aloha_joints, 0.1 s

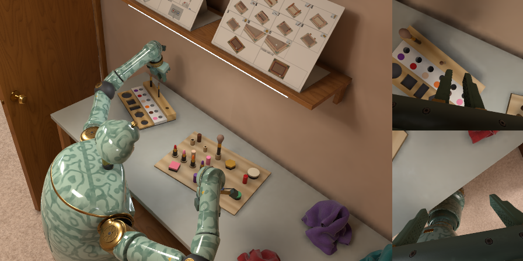R joints 136 54 -91 118 -108 129 -159, 417 -232 199, 0 0 -100, 0 -100 0, 110. L joints 111 77 -65 71 116 -129 -110, 505 647 195, 28 21 -94, 58 -82 -1, 20. Torso joints 206. Base. Camera 25 -1054 1413, 28 70 -66, 94 -33 5
[1.943, 1.342, -1.126, 1.246, 2.031, -2.246, -1.925, 0.18, 2.372, 0.947, -1.583, 2.064, -1.882, 2.248, -2.779, 1.00, 0.206, 0.000, 0.000, 0.000]

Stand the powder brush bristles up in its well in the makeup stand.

[1.980, 1.314, -1.197, 1.381, 2.113, -2.276, -1.770, 0.21, 2.373, 0.947, -1.582, 2.063, -1.881, 2.250, -2.779, 1.00, 0.206, 0.000, 0.000, 0.000]
